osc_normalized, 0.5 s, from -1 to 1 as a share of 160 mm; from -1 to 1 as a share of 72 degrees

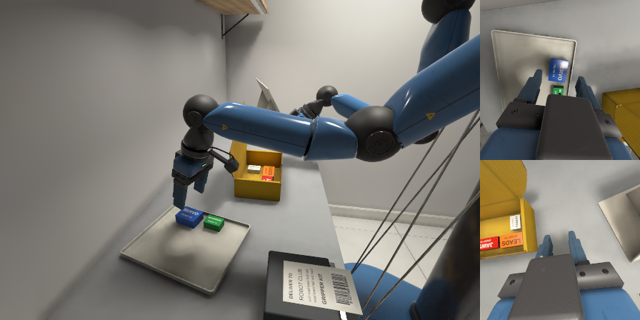R 492 -278 98, 67 0 -74, 0 -100 0, 34. L 715 164 88, 25 -8 -97, -30 -95 0, 68. Base. Camera 502 624 423, 16 -89 -44, -98 -18 0

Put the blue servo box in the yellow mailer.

[0.000, 0.000, 0.000, 0.000, 0.000, 0.000, 0.27, 0.041, -0.017, -0.221, 0.000, 0.001, 0.009, -0.45, 0.000, 0.000, 0.000]
